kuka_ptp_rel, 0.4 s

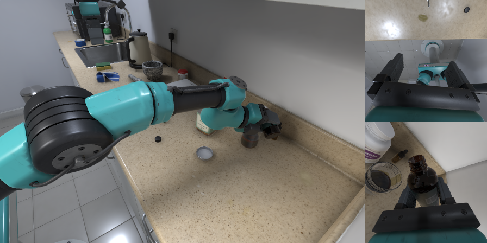R joints 4 53 49 87 -26 12, 932 -396 152, 85 -42 -32, 10 -47 88, 47. L joints -30 26 75 -17 89 17, 593 110 354, 0 0 -100, -24 -97 0, 94. Camera 421 -617 518, 48 64 -61, 81 -59 2

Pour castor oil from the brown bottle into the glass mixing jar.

R: GRIP(37.4)
